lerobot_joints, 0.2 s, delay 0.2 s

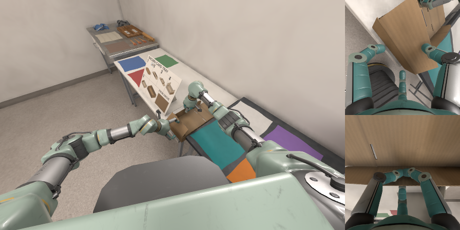R joints 49 19 -39 58 72 -99 -36, 632 -219 840, 16 8 -98, 5 99 9, 0, tips 0 -5 145, 6 3 145, -10 5 145. L joints 52 22 -84 102 -155 58 4, 471 -78 879, 29 -58 -76, 33 -69 65, 87, tips 0 54 147, 43 -25 147, -43 -25 147. Torso joints 472. Base. Head -10 52. Camera 101 -13 1501, 60 -11 -79, -17 -98 0
{"right_j1.pos": 49.1, "right_j2.pos": 18.5, "right_j3.pos": -39.2, "right_j4.pos": 57.7, "right_j5.pos": 71.5, "right_j6.pos": -99.4, "right_j7.pos": -36.4, "right_grip.pos": 0, "right_thumb_x.pos": 0.0, "right_thumb_y.pos": -5.2, "right_thumb_z.pos": 144.9, "right_index_x.pos": 5.8, "right_index_y.pos": 3.0, "right_index_z.pos": 145.5, "right_middle_x.pos": -9.6, "right_middle_y.pos": 5.0, "right_middle_z.pos": 144.9, "left_j1.pos": 52.3, "left_j2.pos": 22.1, "left_j3.pos": -84.1, "left_j4.pos": 102.0, "left_j5.pos": -154.5, "left_j6.pos": 58.2, "left_j7.pos": 3.9, "left_grip.pos": 61, "left_thumb_x.pos": 0.0, "left_thumb_y.pos": 53.9, "left_thumb_z.pos": 146.6, "left_index_x.pos": 43.4, "left_index_y.pos": -25.2, "left_index_z.pos": 146.8, "left_middle_x.pos": -43.2, "left_middle_y.pos": -24.8, "left_middle_z.pos": 146.7, "t1.pos": 472.1, "forward.pos": 0.0, "left.pos": 0.0, "turn_left.pos": 0.0, "pan.pos": -10.0, "tilt.pos": 52.0}

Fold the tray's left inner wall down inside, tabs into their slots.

{"right_j1.pos": 49.0, "right_j2.pos": 18.5, "right_j3.pos": -39.2, "right_j4.pos": 57.8, "right_j5.pos": 71.5, "right_j6.pos": -99.2, "right_j7.pos": -36.5, "right_grip.pos": 12, "right_thumb_x.pos": 0.0, "right_thumb_y.pos": 12.6, "right_thumb_z.pos": 133.1, "right_index_x.pos": -18.1, "right_index_y.pos": -10.9, "right_index_z.pos": 125.6, "right_middle_x.pos": 13.4, "right_middle_y.pos": -7.8, "right_middle_z.pos": 128.0, "left_j1.pos": 55.1, "left_j2.pos": 18.4, "left_j3.pos": -85.9, "left_j4.pos": 98.4, "left_j5.pos": -152.9, "left_j6.pos": 62.4, "left_j7.pos": 3.1, "left_grip.pos": 59, "left_thumb_x.pos": 0.0, "left_thumb_y.pos": 52.4, "left_thumb_z.pos": 146.5, "left_index_x.pos": 42.0, "left_index_y.pos": -24.6, "left_index_z.pos": 146.8, "left_middle_x.pos": -41.8, "left_middle_y.pos": -24.1, "left_middle_z.pos": 146.7, "t1.pos": 471.9, "forward.pos": -0.1, "left.pos": -0.1, "turn_left.pos": 0.0, "pan.pos": -10.0, "tilt.pos": 52.0}
